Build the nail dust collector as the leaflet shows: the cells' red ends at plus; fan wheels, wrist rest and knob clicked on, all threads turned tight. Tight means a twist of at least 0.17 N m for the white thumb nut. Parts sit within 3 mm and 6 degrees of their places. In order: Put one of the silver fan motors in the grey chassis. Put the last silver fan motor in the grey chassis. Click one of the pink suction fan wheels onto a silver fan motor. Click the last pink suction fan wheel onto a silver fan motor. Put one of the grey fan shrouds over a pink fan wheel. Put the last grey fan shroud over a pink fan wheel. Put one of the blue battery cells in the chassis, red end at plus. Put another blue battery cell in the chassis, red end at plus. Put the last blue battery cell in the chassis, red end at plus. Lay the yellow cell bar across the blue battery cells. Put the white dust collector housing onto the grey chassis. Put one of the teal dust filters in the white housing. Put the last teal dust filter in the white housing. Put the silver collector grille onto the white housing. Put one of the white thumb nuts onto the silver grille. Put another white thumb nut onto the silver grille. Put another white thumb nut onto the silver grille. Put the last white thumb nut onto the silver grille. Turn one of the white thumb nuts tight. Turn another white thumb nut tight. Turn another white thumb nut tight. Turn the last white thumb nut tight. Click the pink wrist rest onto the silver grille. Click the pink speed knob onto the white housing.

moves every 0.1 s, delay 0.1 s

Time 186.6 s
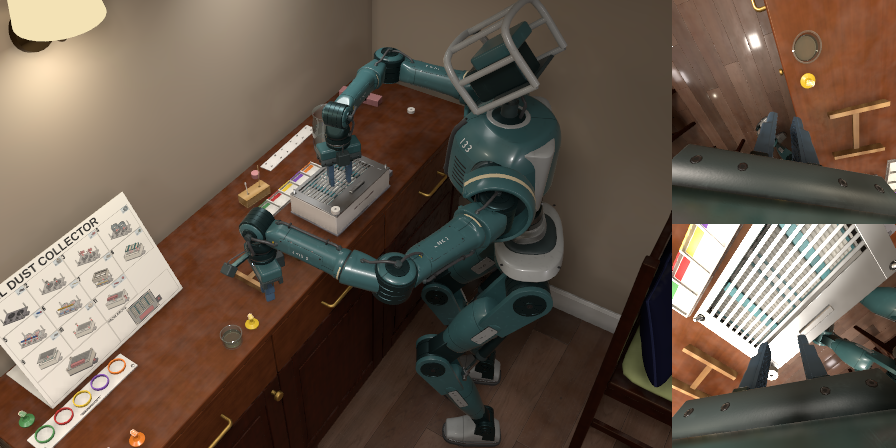C545 R493816611501600498596499526037e531766681 L449809503500600500456500590020e519768476

R509503554499525499500
R508504554498525500500
R508504555498524500500e538501538
R509504555499524500500
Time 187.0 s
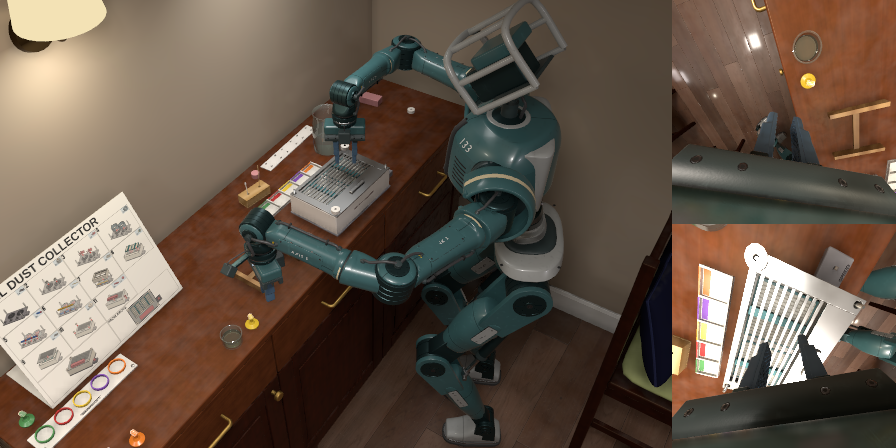C545 R497817632500600495600499493037e542768695 L449809502500600500456500590020e519768476

R508504554499525500500 L500500500
R508505555498525500500
R508505555498524501500
R508505555499524501500
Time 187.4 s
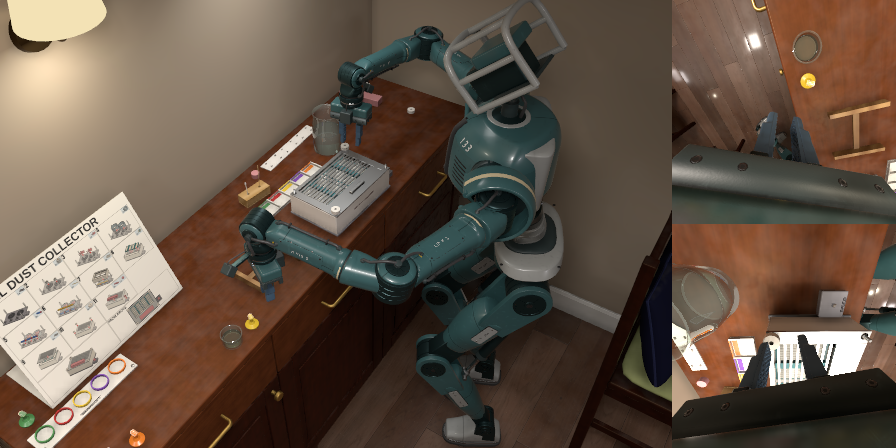C545 R500819655498600493590499457037e559769708 L449809503500600500456500590020e519767476

R508505554499524501500
R508505555499525501500
R508506556499525502500
R508506555499525502500
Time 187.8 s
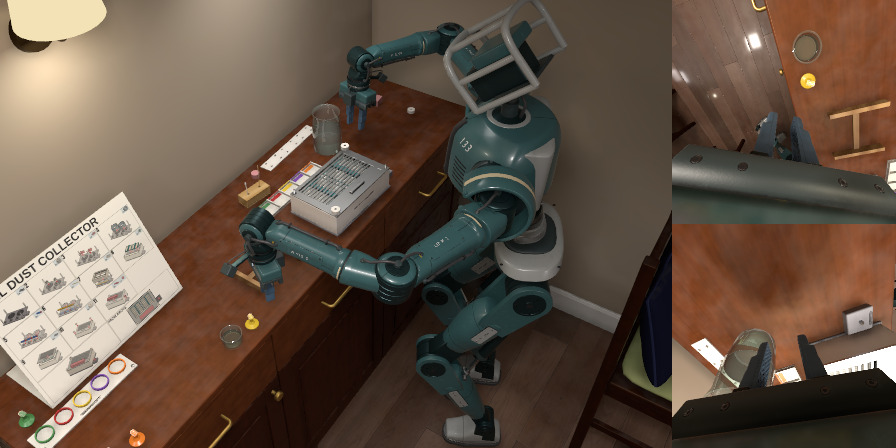C545 R504821679493600492568499427037e576770715 L449809503500600500456500590020e519767476

R508506555500524501500
R508506556500524502500
R508506556500525502500
R508507556500525502500
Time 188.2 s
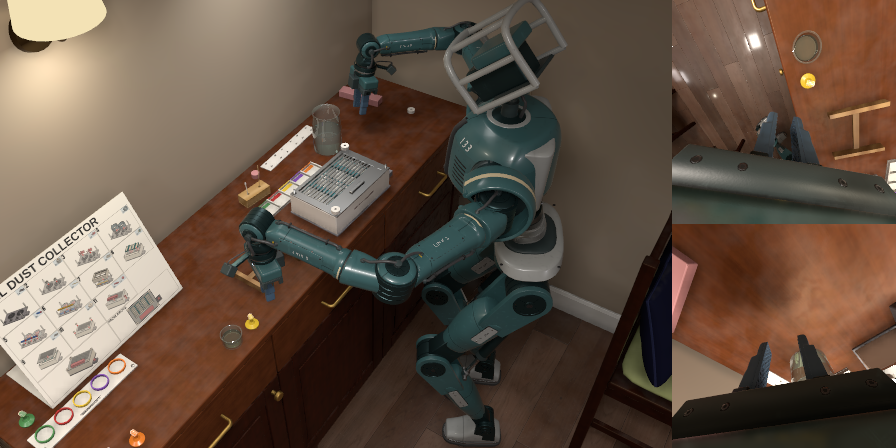C545 R507824703488599495537500407037e589771717 L449809503500600500456500590020e519767476

R508507556500525502500
R508507556501524502500
R509508556501524502500
R509509556501525502500
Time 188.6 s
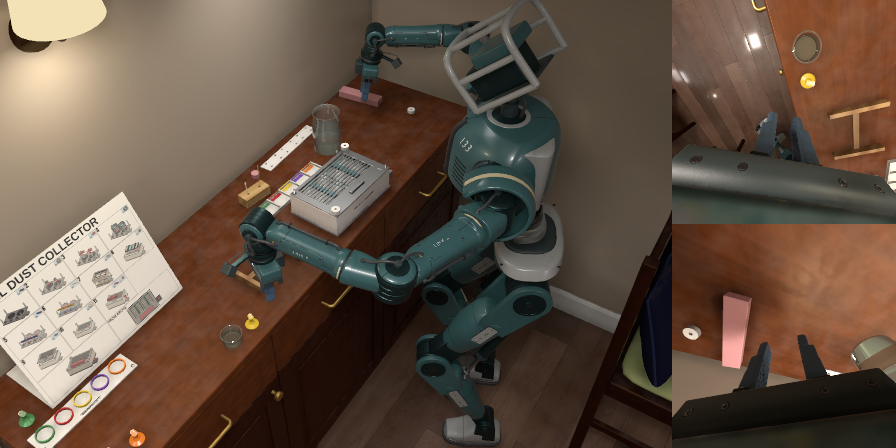C545 R510827727484599500501500400037e594772718 L449809503500600500456500590020e519767476

R509510555501524502500e497499500
R508511554502523502500e493499500
R508514551502522502500e489502500
R507516544501519502500e487504499
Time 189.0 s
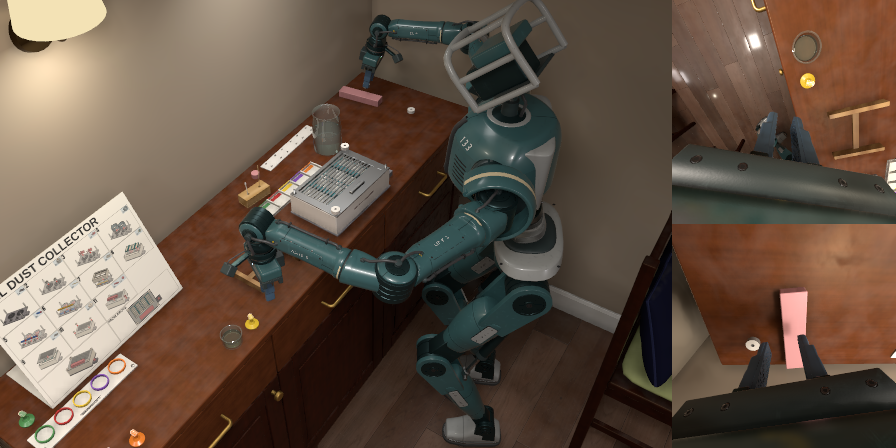C545 R514831752483598508464501407037e593771718 L449809503500600500456500590020e519767476

R504515529501513501500
R502512515501507500500
R500507505
hold
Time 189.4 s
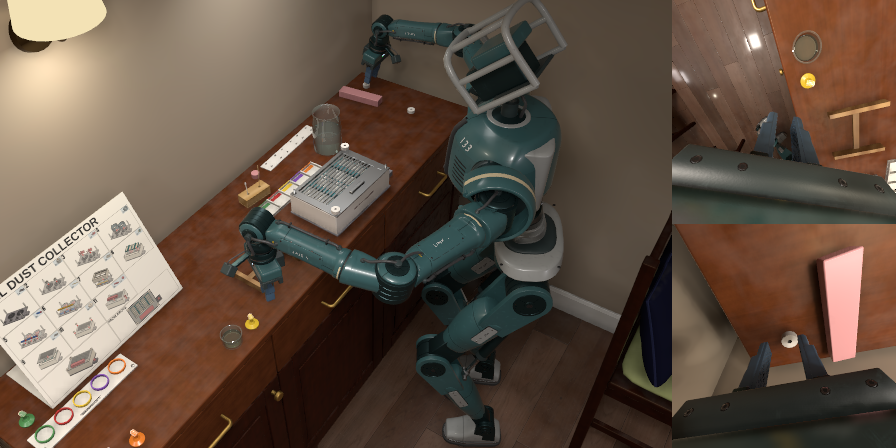C545 R516838765484598512446501416037e588773717 L449809503500600500456500590020e519767476

hold
hold
R500500499500504500500
R499501499499509499500
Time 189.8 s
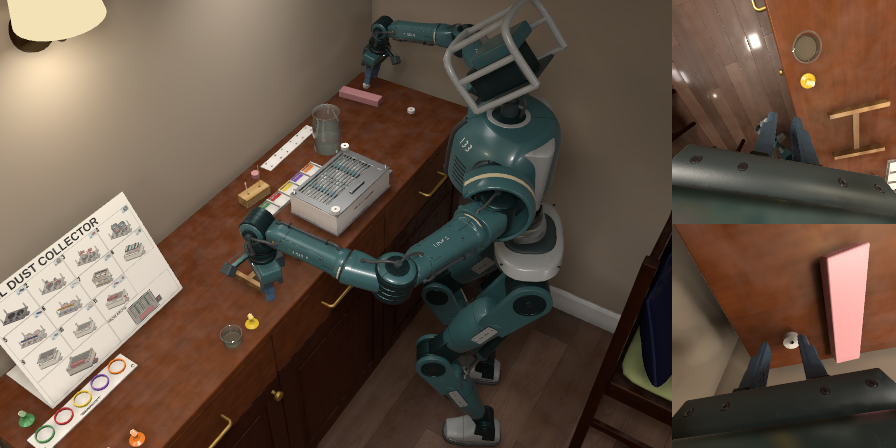C545 R516838765484598512446502416037e588773717 L449809503500600500456500590020e519767476

R498501499498516498500
R497501499496523497500
R497501499496526497500
R495501498496526497500
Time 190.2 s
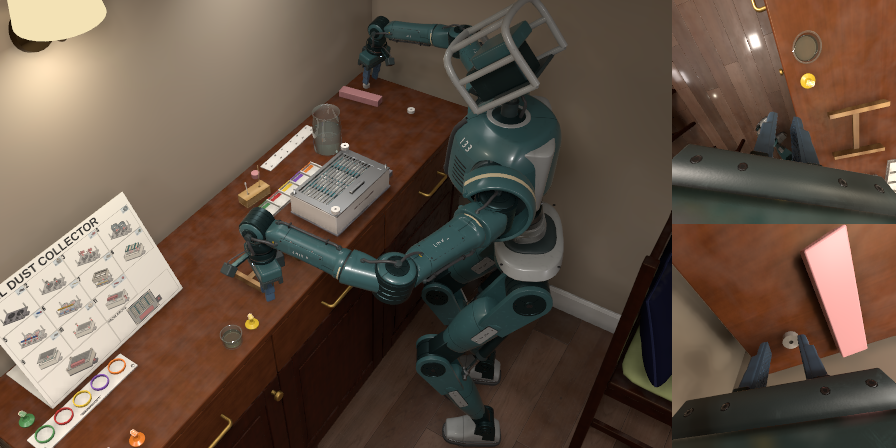C545 R516839765490599513428501431037e584774717 L449809503500600500456500590020e519767476

R494501498497519498500
R493501498498510499500
R496501499
hold
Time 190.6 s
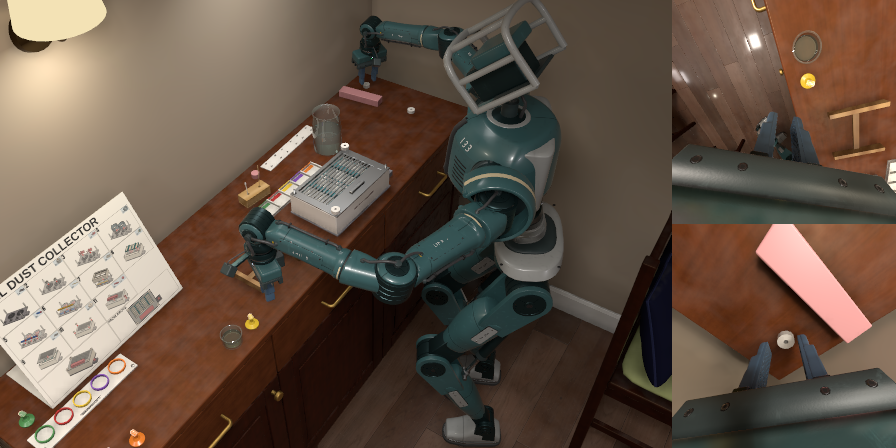C545 R513839764496599511411501454037e576774715 L449809503500600500456500590020e519767476

hold
R500503500500500500500
R500506501500501500500
R500508501
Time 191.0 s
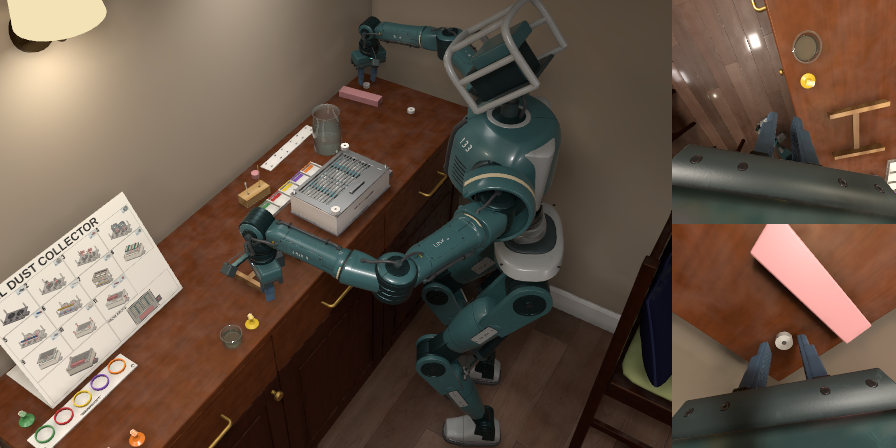C545 R513840764496599511411502455037e576775715 L449809503500600500456500590020e519767476

R499509501
R499509501
R500507501
R500504501
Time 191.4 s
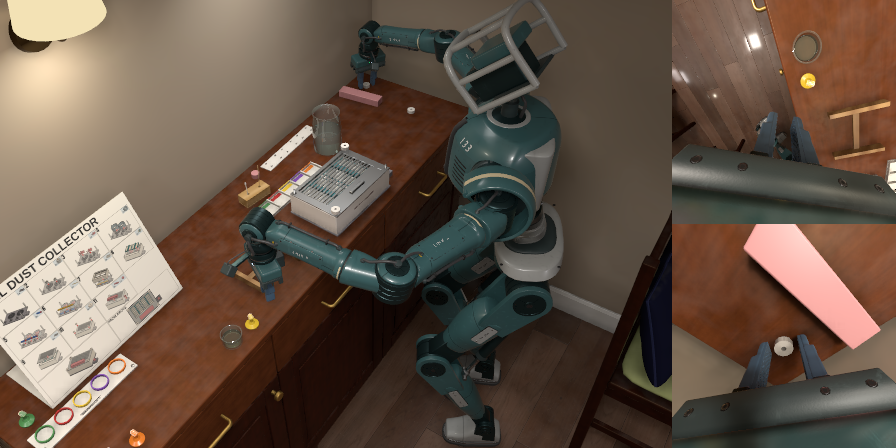C545 R513844765496599511411501455037e574776714 L449809503500600500456500590020e519767476

hold
R500500500
R500500500500500500463
hold
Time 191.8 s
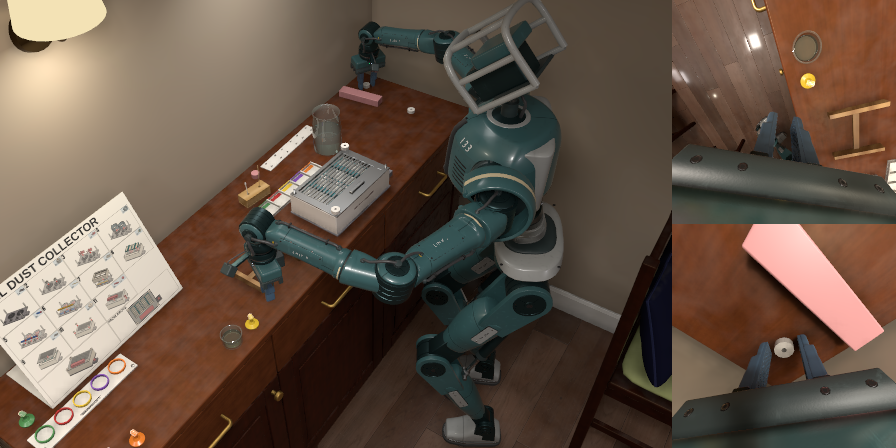C545 R513844765496599511411501455032e574777714 L449809503500600500456500590020e519767476

hold
hold
hold
hold
R500493500
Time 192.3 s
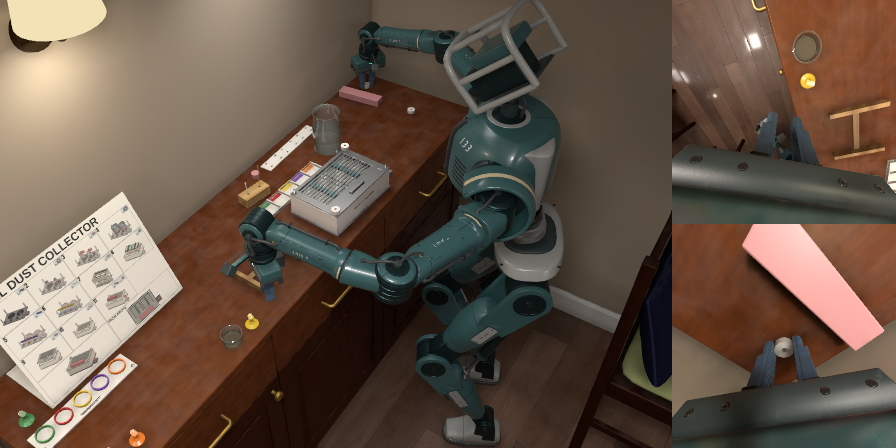C545 R513844765496599511411501455023e574777714 L449809503500600500456500590020e519767476

R500486499
R502480496500498500500
R505477490500493500500
R508478476500485500500
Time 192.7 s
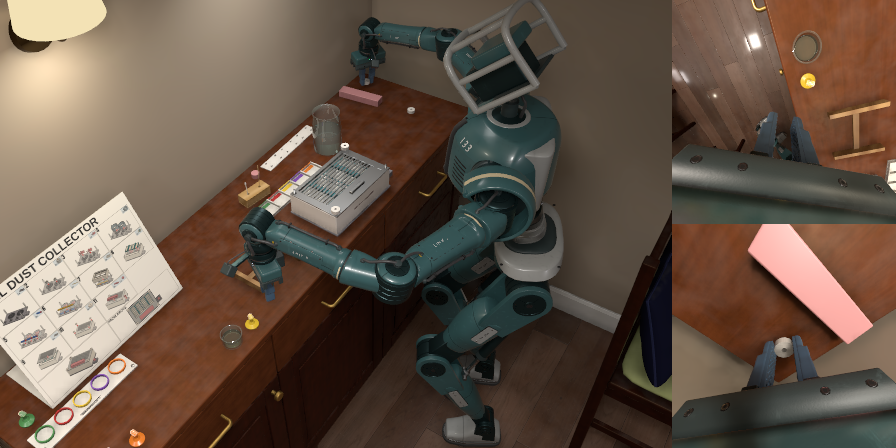C545 R513839764496599511411502454023e576775715 L449809503500600500456500590020e519767476

R511481462500476500500
R512484453499470500500
R511486448499467499500
R508489446499465499500
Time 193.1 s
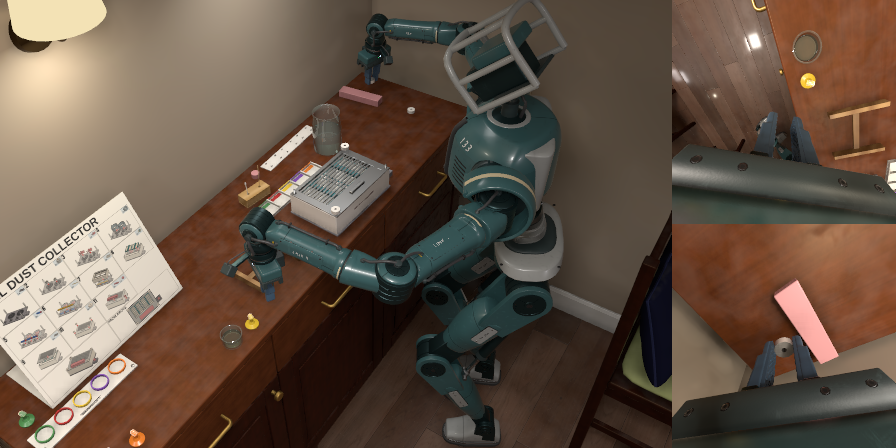C545 R517830750492599509430502428023e592771718 L450809503500600500456500590020e519767476

R505491446499465500500
R502491445499465500500
R499492445499465499500
R495493444499465499500
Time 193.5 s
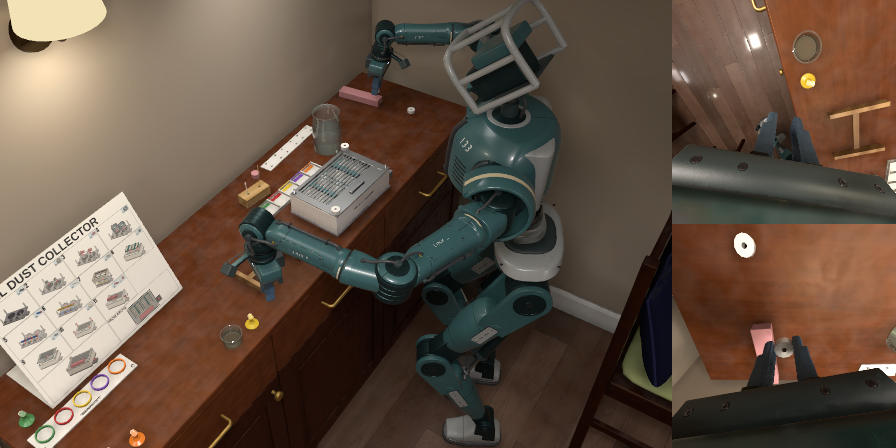C545 R520826727489599504475501403023e602770718 L450809503500600500456500590020e519767476

R491493444499466499500
R488493446499468500500
R484494447499470500500e475497500 Le500500501
R481494448500471500500e468495498 Le500500501
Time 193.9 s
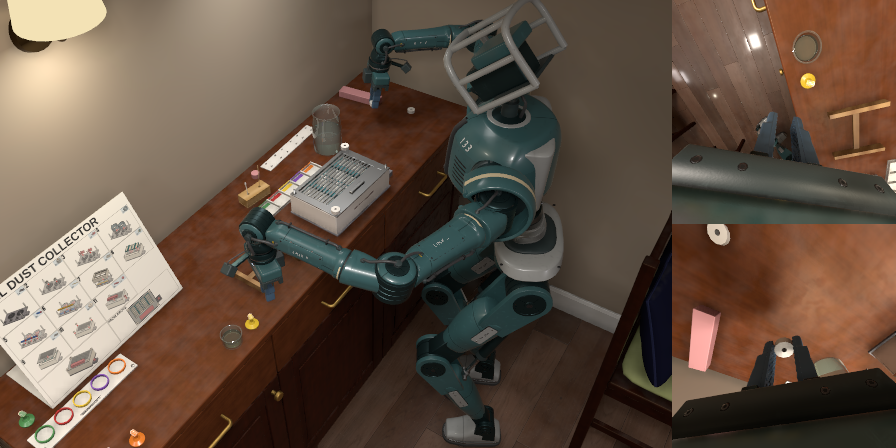C545 R517822703490599498525500403023e597771718 L449809503500600500456500590020e519767476

R478494450500473500500
R476494452500476500500
R474494453499478500500
R471495454499480500500
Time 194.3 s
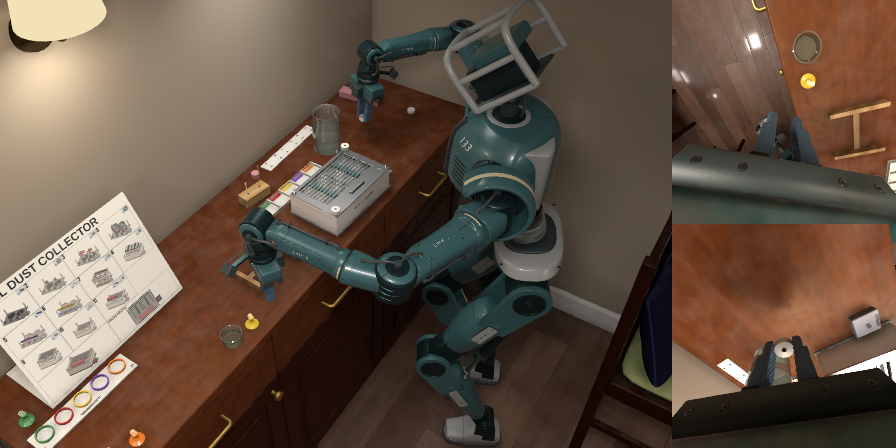C545 R508820681492600494562500421023e582769716 L449809503500600500456500590020e519767476

R469496455500482500500
R468495455500484500500e452494478
R468495457500486500500
R467495458500488500500
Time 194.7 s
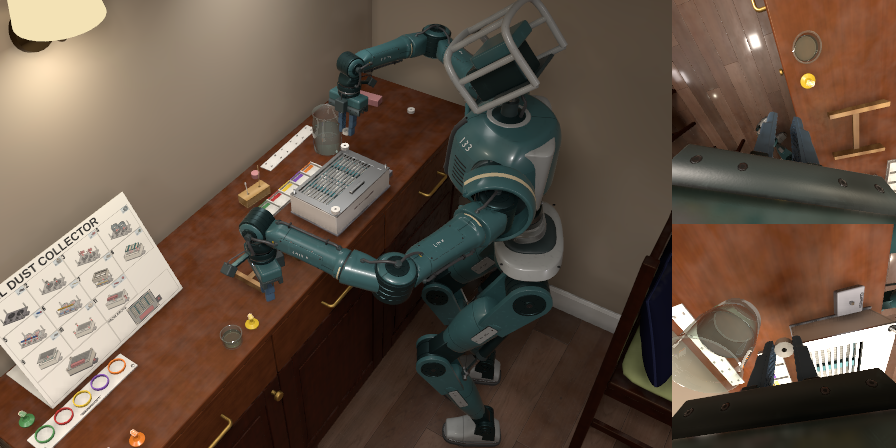C545 R495818661495600491581499442023e561768709 L449809503500600500456500590020e519768476

R466496457499490501500
R467497456499491501500
R468497456500493501500
R468498456500495500500
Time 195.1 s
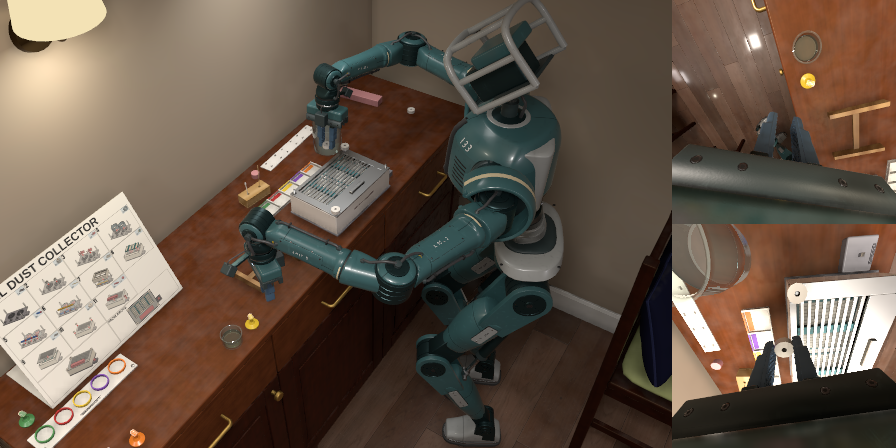C545 R481816643497599490590499456023e542767695 L449809503500600500456500590020e519768476

R469499455500496501500
R471500454500497501500
R474502454500498501500
R479506458
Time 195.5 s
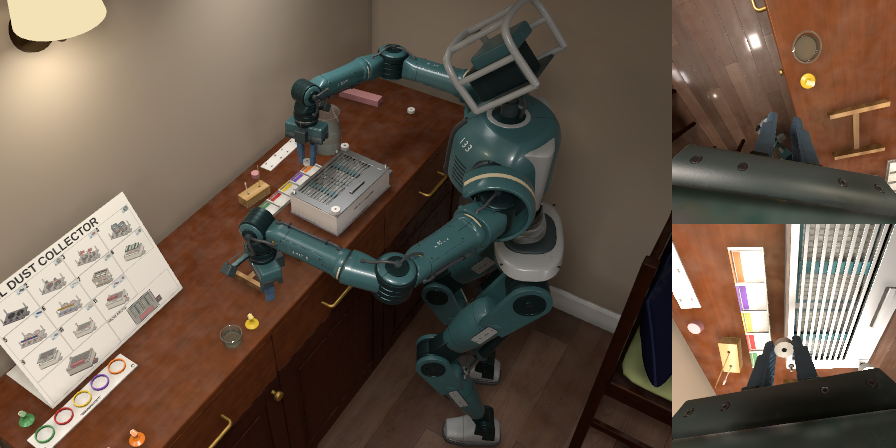C545 R468816623498599490593498462023e528766676 L449809503500600500456500590020e519768476

R484509466
R490511479
R495511491
R499508498
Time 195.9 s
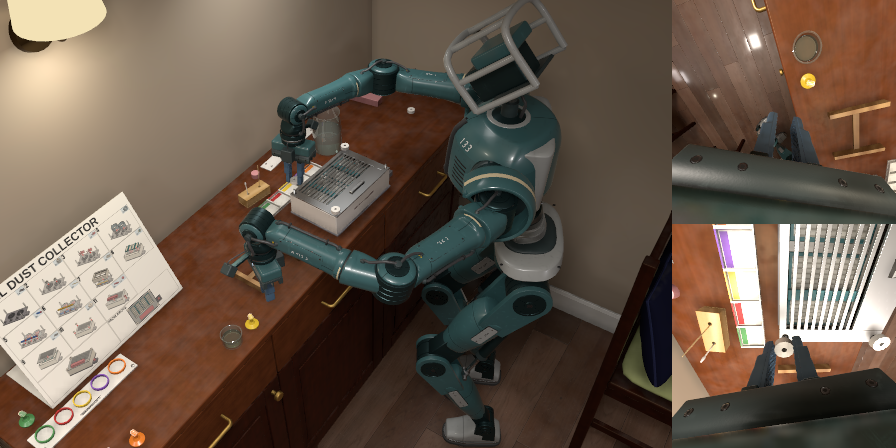C545 R461819608497600490593499463023e522768660 L449809502500600500456500590020e519768476

hold
R500500500
hold
hold
R499500498
